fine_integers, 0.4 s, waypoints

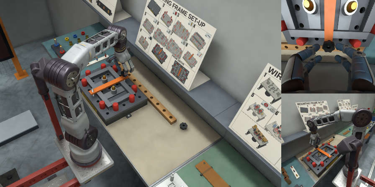R 684 143 137, 14 -1 -99, -4 100 -2, 40, tips 18 -29 146, 18 27 146, -18 26 146, -18 -26 146. Base. Camera 86 -825 1161, 40 55 -73, 81 -59 0
68384,14268,13722,-628,29998,-214,3999,1839,-2856,14600,1842,2744,14616,-1842,2634,14605,-1842,-2636,14585,0,0,0

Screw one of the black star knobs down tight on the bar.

67914,14267,14210,-5583,30577,-117,3448,1839,-2552,14673,1842,2474,14612,-1842,2436,14610,-1842,-2499,14631,1,0,-1
